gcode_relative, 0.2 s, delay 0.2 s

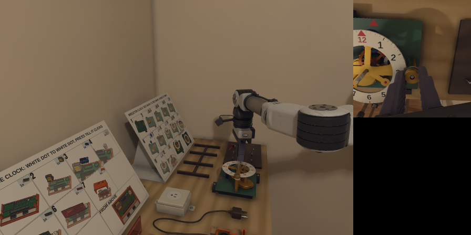R 762 -68 890, 0 0 -100, 43 -90 0, 18. Base. Camera 570 791 1305, 45 -84 -29, -88 -47 -2

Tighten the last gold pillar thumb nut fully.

G91 G1 X0.0 Y0.0 Z0.0 A0.3 B-0.3 C-23.5 S8.7
